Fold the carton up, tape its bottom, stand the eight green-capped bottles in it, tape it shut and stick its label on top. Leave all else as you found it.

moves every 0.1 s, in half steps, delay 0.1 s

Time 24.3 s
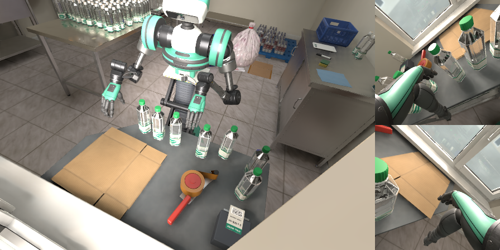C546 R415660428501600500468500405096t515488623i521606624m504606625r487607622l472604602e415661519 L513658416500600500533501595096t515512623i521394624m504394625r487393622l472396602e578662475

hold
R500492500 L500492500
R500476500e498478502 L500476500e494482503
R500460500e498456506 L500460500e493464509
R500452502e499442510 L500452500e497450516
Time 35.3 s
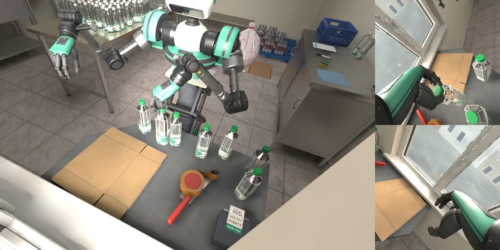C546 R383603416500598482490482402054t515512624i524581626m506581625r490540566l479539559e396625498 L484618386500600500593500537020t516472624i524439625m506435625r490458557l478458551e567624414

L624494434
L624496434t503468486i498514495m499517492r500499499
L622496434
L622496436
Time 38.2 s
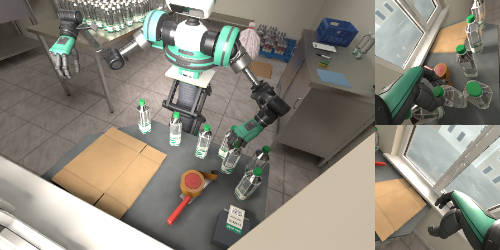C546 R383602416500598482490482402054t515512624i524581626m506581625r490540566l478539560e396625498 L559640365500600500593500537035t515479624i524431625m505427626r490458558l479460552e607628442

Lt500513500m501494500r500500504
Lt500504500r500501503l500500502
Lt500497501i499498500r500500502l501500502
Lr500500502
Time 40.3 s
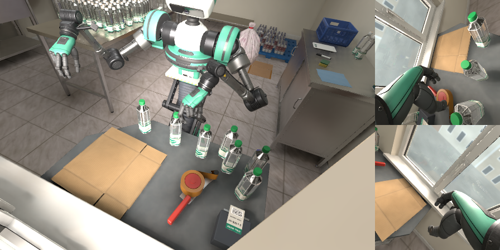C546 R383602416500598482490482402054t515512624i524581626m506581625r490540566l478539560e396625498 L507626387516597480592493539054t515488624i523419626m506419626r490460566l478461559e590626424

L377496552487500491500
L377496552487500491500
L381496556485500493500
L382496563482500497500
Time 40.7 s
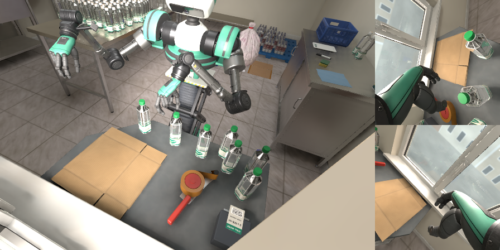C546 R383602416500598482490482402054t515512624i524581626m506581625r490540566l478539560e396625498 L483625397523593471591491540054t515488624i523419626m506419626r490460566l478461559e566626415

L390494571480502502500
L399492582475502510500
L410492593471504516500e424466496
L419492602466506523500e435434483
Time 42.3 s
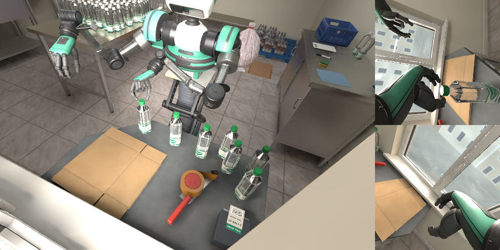C546 R383602416500598482490482402054t515512624i524581626m506581625r490540566l478539560e396625498 L449637426508581441591517537035t515479624i523428625m506429625r490460566l478461559e535617413

L498514502t500491500i500505500m500505500
Lt500498500i500505500m500499500
Li500501500m500502499
L502500500t502487496i499507498m500510496r500500499l500500499
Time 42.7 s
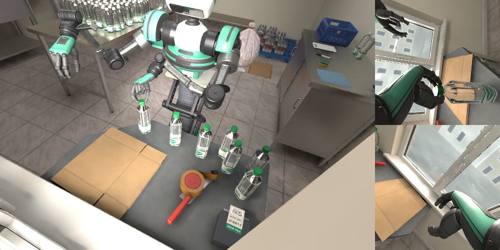C546 R383602416500598481490482402054t515512624i524581626m506581625r490540566l478539560e396625498 L448640426508581441591518536025t515473625i523436626m506431626r490460566l478461559e536619414

Lt503472490i498512496m500517494r500500497l501500497
Lt504469488i498514495m500518493
Lt503472490i499512496m499517494r500500497l501499497
Lt503475491i499511496m499516494r500500497l501499497
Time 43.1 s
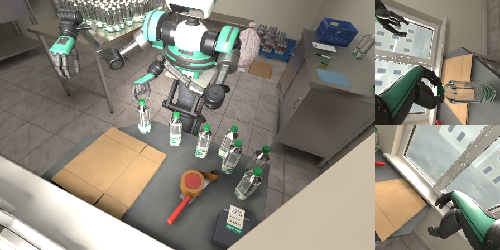C546 R383602416500598482490482402054t515512624i524581626m506581625r490540566l478539560e396625498 L448640426508581441591518536021t515471624i523438625m506433626r490460563l479461556e536619414

L500496500
L500472498r500500497l500500498
L501442492500500498500
L505414468502502494500t502471489i498512496m500516493r500499497l500500498e497458482
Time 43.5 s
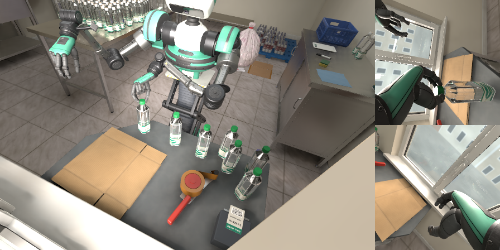C546 R383602416500598482490482402054t515512624i524581626m506581625r490540566l478539560e396625498 L448637425508581442591517537021t516472624i524438625m506434626r490460560l479460554e536619414

L511402445505504488500t502467486i498514495m500518492l500499498e510448475
L517400419507504485500t501464484i497515494m499519491e523426466
L522402409507504485500r500499499e531420466
L526410402507504485500l500499499e534432473
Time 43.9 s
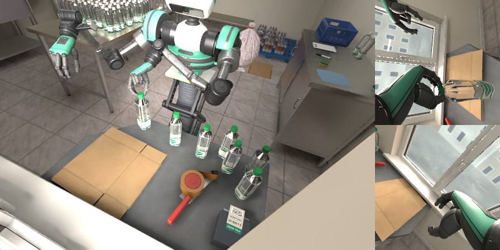C546 R383602416500598481490482402054t515512624i524581626m506581625r490540566l478539560e396625498 L451619414514582445593508535020t517471624i524438625m506434625r490459557l479459552e537609409

L530418398509504487500t501465485r499499499e538452481
L541438393509504491500e551470484
L553454390506504495500t500467485m500517492r499499499
L564474387504504498500t500467486i499514495
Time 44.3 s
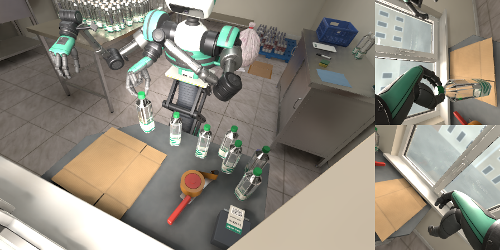C546 R383602416500598481490482402054t515512624i524581626m506581625r490540566l478539560e396625498 L458605393519584449595498532020t518471624i523438625m505435625r490458557l478459551e545598405

L568486387504502502500t499468486m501516493r500499499
L571494389
L571496389502500504500e560514505
L571496389504502504500t498469487i497512496
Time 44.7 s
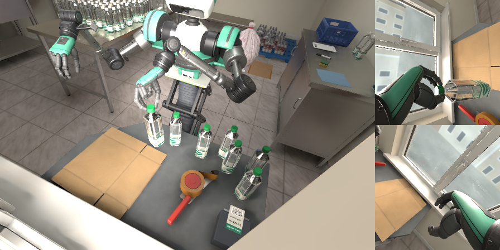C546 R383602416500598482490482402054t515512624i524581626m506581625r490540566l478539560e396625498 L471603370518585451595498531020t517471624i524438625m506434625r490457556l478458551e559598404

L571498389504502504500
L573504394502500504500t498470488m499516493
L577514398500500504500
L580526404498498506500t499471488
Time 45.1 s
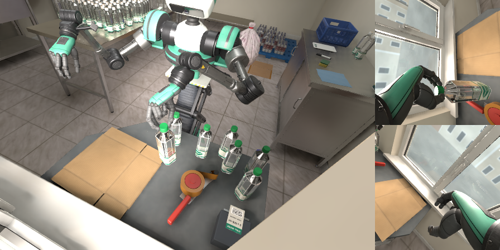C546 R383602416500598482490482402054t515512624i524581626m506581625r490540566l478539560e396625498 L485604348515587453595500530021t516471624i523438625m506434625r490457556l478458551e569600405

L584538411493496507500
L587552421489494509500
L588560429487494509500
L588564433487492509500
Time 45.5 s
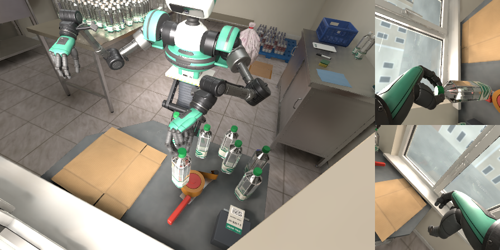C546 R383602416500598482490482402054t515512624i524581626m506581625r490540566l478539560e396625498 L504615328511585449594508533021t516471624i523438625m506434625r490457556l478458551e581606410

L586566435487492509500e548520526
L581568438487494509500
L573570446489494507500
L547566466492496505500
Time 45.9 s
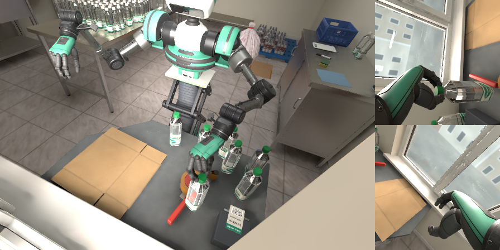C546 R383602416500598482490482402054t515512624i524581626m506581625r490540566l478539560e396625498 L518627316509582443592515536021t515472624i523438625m506434625r490457556l478458551e588609414

L519560488
L502544500
L498530504
L498512504
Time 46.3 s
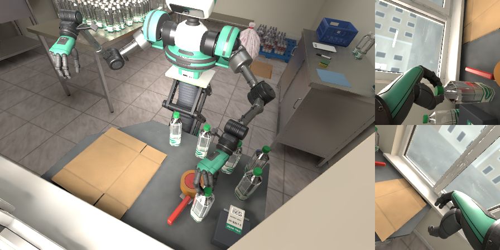C546 R383602416500598482490482402054t515512624i524581626m506581625r490540566l478539560e396625498 L523639313508581441591518536021t514472624i523439625m506434626r490457556l478458551e590613416

L500504504
hold
hold
hold
R515526483498494498500t500506500i500494500m500494500 L502504498t501484495i499506498m500509496
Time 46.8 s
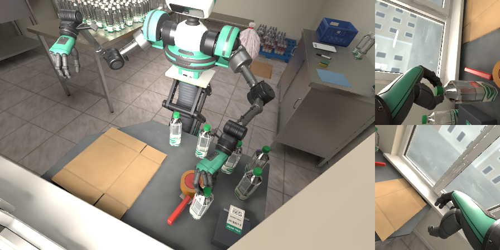C546 R383602416500598481490482402054t515512624i524581626m506581625r490540566l478539560e396625498 L522640313508580441591518536021t514471624i523439625m506433626r490457556l478458551e590614417

R533554465494488496500t500511500i500489500m500489500 Lt501500500i500501500m500501500
R551582446492480495500t500512500i500488500m500488500 Lt500501500i500499500m500499500
R557592437492478495500t500511500i500487500m500488500 Lt500501500i500498500m500499500
R560600433491476493500t500510500i500494500m500489500 L500504500t500501500i500498500m500498500
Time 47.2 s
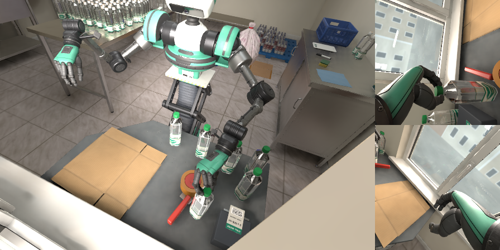C546 R388611410504598479497479402036t515521624i524571626m506572625r490540566l478539560e400631498 L522640313508580441591518536024t514474624i523438625m506432626r490457556l478458551e590614417

R560600433491476493500t500509500i500494500m500495500 L500498500t500502500i500497500m500498500
R560600435491476493500t500504500i500496500m500496500 L500472500t501509500i500491500m500492499r500500503l500501503
R562600435491476493500t500499500i500498500 L496448504502500500500t501508500i500488500m500492499r500501504
R562600435489476493500t500505499i499496499m500495499r500500499l501500499 L478444524504494504500i500488500m500495499r500502507l501502506
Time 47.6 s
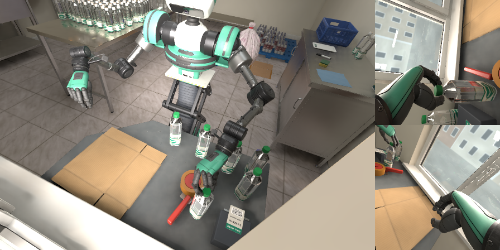C546 R401631396512596474512473405017t515531625i524563626m506563626r490540566l478539560e409639497 L523639313508581441591518536031t514476624i523433625m507428626r490457556l478459551e590613416

R560600435489476493500t500502500i500499500m500499500 L456464549507490507500i500495500m500501500
R560600435491478493500m500501500 L434498571509486511500t501500500i501500500m500502500r500499504l500500503
R560602435491478493500 L421524584511484513500i500503500r500500502l500500502
R560600435491476493500e546504454 L414540593513482515500r500500502l500500502
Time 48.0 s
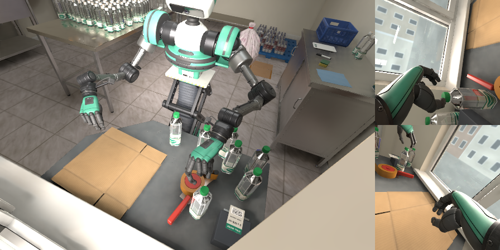C546 R413651383522593471526466410012t515533624i524561626m506560625r490540566l479539559e417644493 L515632321508583445588520542044t514482624i524423625m507425625r490459563l479461557e590613416

R555598438491478493500e540496449 L414540593513480515500r500501502
R542592455492484495500r500500501e521490464 L414542593513480515500
R522584476494492498500e508492481 L412542591513482515500l501500501
R505574492e501494492 L412540593513482515500
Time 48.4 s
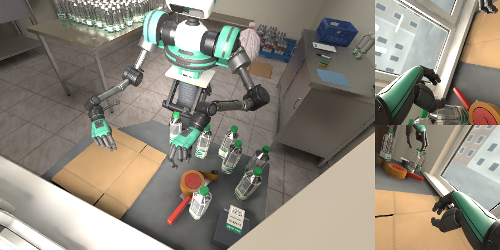C546 R425671371530590470537460416014t515533624i524561626m506561625r490540566l479539559e424643484 L498640340506588453580524555042t515482624i523425625m507425625r490459566l478461559e586621418

R500564498e496496496 L414542595513482515500
R498548502e494496498 L416542593513482515500
R498536502e500498496 L416542593513482515500
R500528500e505498492 L414540591511482515500
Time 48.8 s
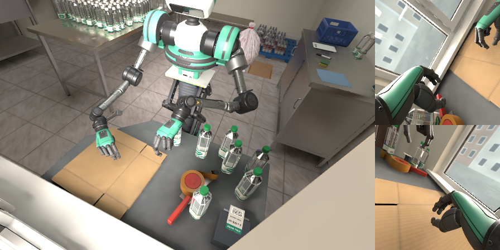C546 R426684370531590469538458417014t515533625i524561626m506561625r490540566l479539559e424642483 L481649359501592462569527567042t515482624i523425625m507425625r490459566l479461560e576631421

R500526500e507500493 L416542593511482515500
R500518500 L420544594510482519500
Rt499497501 L424546596510482523500e446546544
Rt498494502 L428552598507484531500e462546553
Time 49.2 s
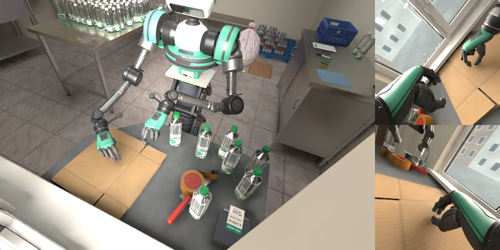C546 R425688371531590468537458417009t516537623i524561626m506561625r490540566l479539559e425642482 L464657378495595468557529577042t515482624i523425625m507425625r490459566l479461560e562641427

Rt498493502 L434556599505486535500
Rt498492502 L442562596503490536500
Rt497490502 L449568584503490534500
Rt497489502 L467574554502494524500
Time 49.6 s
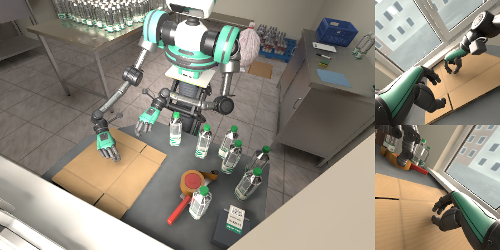C546 R425688370531590468537458417008t516538623i524561626m506561625r490540566l479539559e425642481 L450668398477593471541537583042t515482624i523425625m507425625r490459566l479461560e556650439

Rt497488502 L486572523
L500548502
Rt497487503
Rt497487503
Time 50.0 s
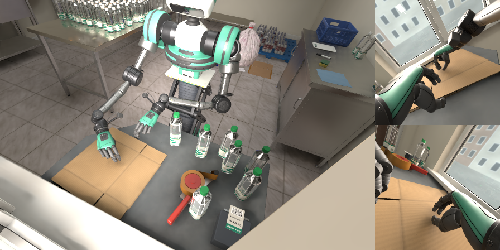C546 R425688370531590468537458418010t516536623i524561626m506561625r490540566l479539559e425642481 L446680405468590471535540585042t515482624i523425625m507425625r490459566l479461560e556654448

Rt497486503
hold
Rt497485503
Rt496484503
L498502496
Rt496483503
L496500496
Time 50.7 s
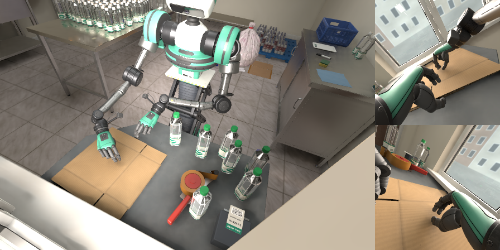C546 R425687370531589468537457418011t515535624i524561626m506561625r490540566l479539559e425642481 L446681405468590471535540585042t515482624i523425625m507425625r490459566l479461560e556654447

hold
R500516504t496482502 L498500498
hold
R500520504 L500504500494498503500
R500526504t496481503 L500508500485496509500e508502505
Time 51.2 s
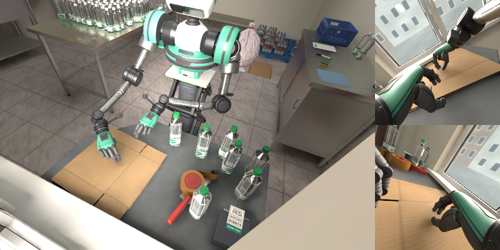C546 R426687370531589468537457418012t515535624i524561626m506561625r490540566l479539559e425642481 L446681405468590471535540585042t515482624i523425625m507425625r490459566l479461560e556654447

R500530504 L498512500477496512500
R500530504t496480503 L498514498471494514500
L498518498469494515500
Rt495478502 L496520500466494517500
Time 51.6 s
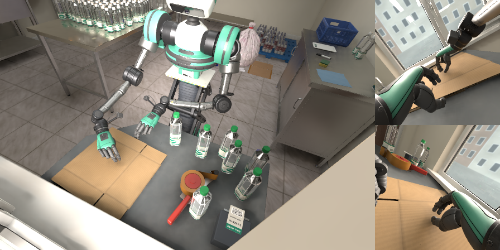C546 R425687370531589467537457418010t516536624i524561626m506561625r490540566l479539559e425641481 L446682405462582458529554579042t515482624i523425625m507425625r490459566l479461560e557655449

Rt495477502 L496520496471496516500
L494524496477496510500
R502528504t494476503 L493520485487498507500
R501528506t494476503 L486512477
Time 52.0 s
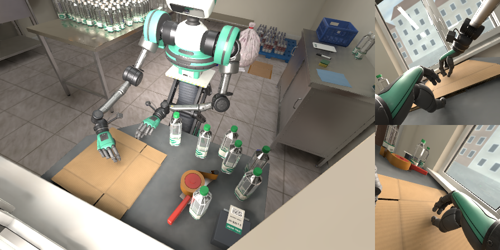C546 R425687370531589468537457418011t516535623i524561626m506561625r490540566l479539559e425641481 L445685404457568441520571567042t515482624i523425625m507425625r490459566l479461560e556656452

R503528508 L485504467
R503530512 L483502464
R503530512t495475503 L486500473498500500500t499502501
R501528510 L492498479496498500500
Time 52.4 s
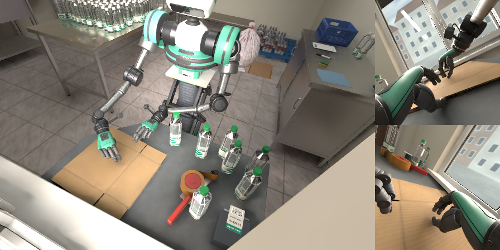C546 R426687370531589467537457418010t514536623i524561626m506561625r490540566l479539559e425642482 L442686400455566440519573566042t514482624i523425625m507425625r490459566l479461560e552655451

Rt499472504 L494496481494498501500t501498501
Rt501472504 L495492486492496503500
Rt503471504 L497488488490496505500t502493500
Rt503470503 L497482490485496507500t502490500
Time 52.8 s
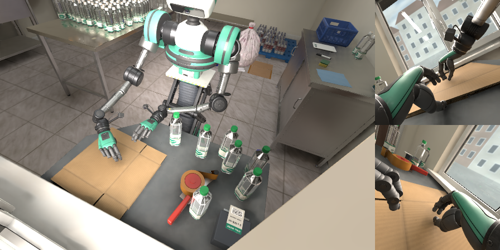C546 R426687371531589467537457418009t511537623i524561626m506561625r490540566l479539559e425643482 L442684399455564437518575564050t514490625i523425625m507425625r490459566l479461560e552655451

Rt503470503 L495478490487498507500t502487499
Rt504469503 L495476486490498505500t503484499
L494474481t503481499
R500528506t505468503 L492472479494498503500t504478498
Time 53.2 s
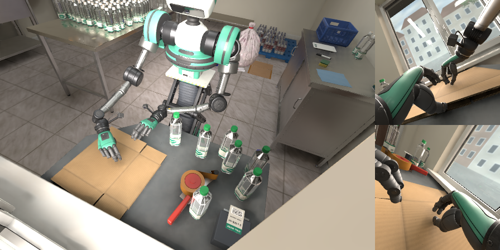C546 R426687371531589467537457418009t512537623i524561626m506561625r490540566l479539559e425642482 L442681399454559433515579559053t513493625i523425625m507425625r490459566l479461560e551655451

Rt505468503 L490472479t503476498
R500528504t506468503 L492476479t504475497
R500530504 L499480492502500500500t504473497
R500530502t506468503 L511484515510500495500t505472496e522502500
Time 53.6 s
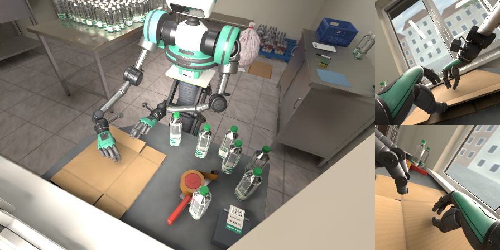C546 R425687370531589467537457418011t514535623i524561626m506561625r490540566l479539559e425642482 L441676397454558433514580559052t514491625i523425625m507425625r490459566l479461560e551655450

L518508530519502492500t504475496
R503530506 L515548531525504488500t501492498
Rt502470502 L508566519523506488500t498511502
Rt501470502 L503542506t497516503
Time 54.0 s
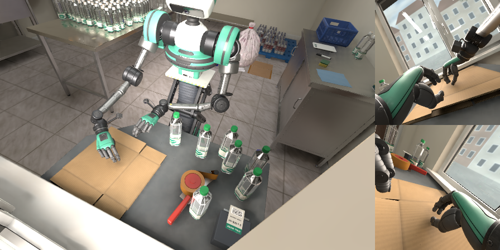C546 R425687369531589467537457418013t517533624i524561626m506561625r490540566l479539559e425641481 L444679402456567440519572567024t518464621i523425625m507425625r490459566l479461560e555656451

Rt501471502 Lt497513502
Rt500471502
Rt500472502 L498502498t499503500
L496504496502500498500
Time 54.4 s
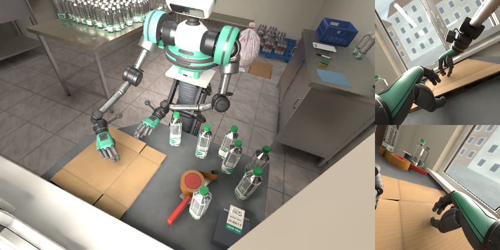C546 R425687369531589467537457418014t517532624i524561626m506561625r490540566l479539559e425641481 L445684403457572445523568570040t515480624i523425625m507425625r490459566l479461560e556656452

Rt499473503 L491508485508500497500
L484510471513502493500
L481508462515502493500
Rt499473502 L481504460512502495500
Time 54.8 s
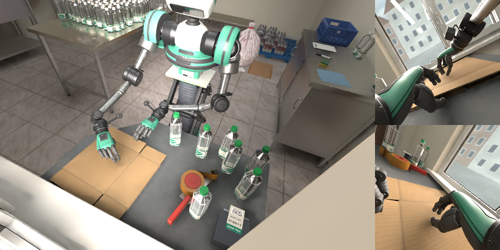C546 R425687369531589467537457418013t517533624i524561626m506561625r490540566l479539559e425641481 L443685401459575448525564573041t515481624i523425625m507425625r490459566l479461560e554656451

Rt498473502 L483500466508502497500
Rt498474502 L484496471504502496500
L488492473504500496500
L490488475504500498500t502490500
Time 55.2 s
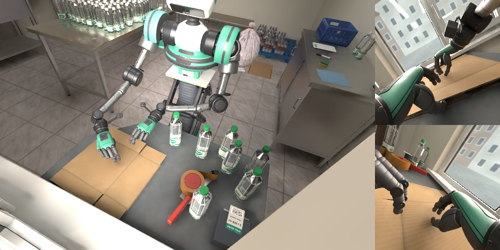C546 R425687370531589467537457418013t515533624i524561626m506561625r490540566l479539559e425641481 L440685396460579454528558577050t513489624i523425625m507425625r490459566l479461560e551654448

Rt499474502 L490482477504500498500t502486500
L492478479506500497500t503481500e494490479
L490476477508502495500t504477499e492488477
L490478477508502495500t504475498e490488479
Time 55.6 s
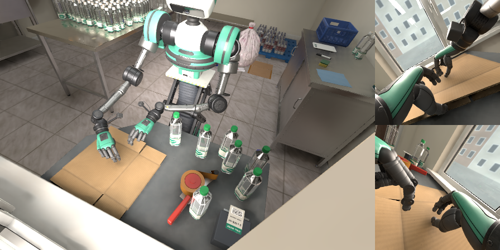C546 R425687370531589467537457418012t516534624i524561626m506561625r490540566l479539559e425641481 L439682394462583458529553579055t513495625i523425625m507425625r490459566l479461560e550653446

L491486483506502497500t503479498
Lt502480498
hold
hold
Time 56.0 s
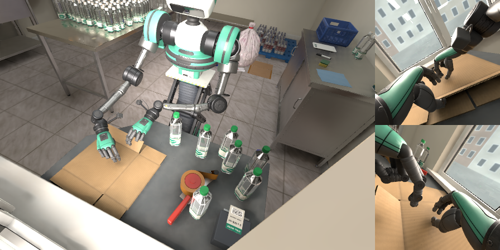C546 R425687370531589467537457418013t516534624i524561626m506561625r490540566l479539559e425641481 L438680392464586463532549581041t516481624i523425625m507425625r490459566l479461560e549652443

hold
Rt498475503
L497496488502498500500t500496499i500504500m500505500
L493494483508500497500t500499500
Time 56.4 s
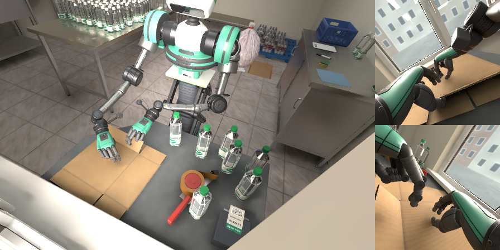C546 R425687370531589467537457418012t516534624i524561626m506561625r490540566l479539559e425641481 L438680392464586463532549581040t515480625i523425625m507425625r490459566l479461560e549652443

L492494479515502493500t500499500i500504500m500505500
L490494479517502491500t500499500i500504500m500505500
L490494479515502491500t500498499i500504500m500505500
L490494479515502493500t500498499i500504500m500505500
